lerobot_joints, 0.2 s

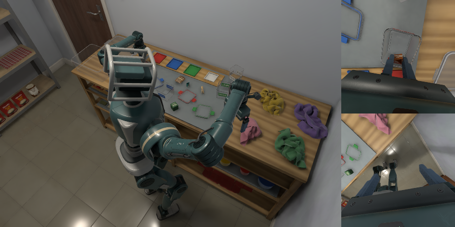R joints -16 134 35 105 -47 90 -146, 384 -289 368, 0 0 -100, 0 -100 0, 110. L joints 117 97 -121 74 -92 85 -7, 304 669 105, 0 0 -100, -25 97 0, 23. Torso joints 421. Base. Camera -110 -761 1254, 24 58 -78, 88 -47 -9
{"right_j1.pos": -16.2, "right_j2.pos": 133.6, "right_j3.pos": 34.7, "right_j4.pos": 104.7, "right_j5.pos": -46.9, "right_j6.pos": 89.6, "right_j7.pos": -145.8, "right_grip.pos": 100, "left_j1.pos": 117.1, "left_j2.pos": 97.4, "left_j3.pos": -120.6, "left_j4.pos": 74.4, "left_j5.pos": -92.3, "left_j6.pos": 85.5, "left_j7.pos": -7.3, "left_grip.pos": 21, "t1.pos": 421.1, "forward.pos": 0.0, "left.pos": 0.0, "turn_left.pos": 0.0}

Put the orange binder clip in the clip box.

{"right_j1.pos": -16.2, "right_j2.pos": 133.6, "right_j3.pos": 34.6, "right_j4.pos": 104.7, "right_j5.pos": -46.9, "right_j6.pos": 89.6, "right_j7.pos": -145.8, "right_grip.pos": 100, "left_j1.pos": 113.7, "left_j2.pos": 96.2, "left_j3.pos": -124.6, "left_j4.pos": 73.2, "left_j5.pos": -89.2, "left_j6.pos": 78.6, "left_j7.pos": -7.6, "left_grip.pos": 18, "t1.pos": 421.1, "forward.pos": 0.0, "left.pos": 0.0, "turn_left.pos": 0.0}
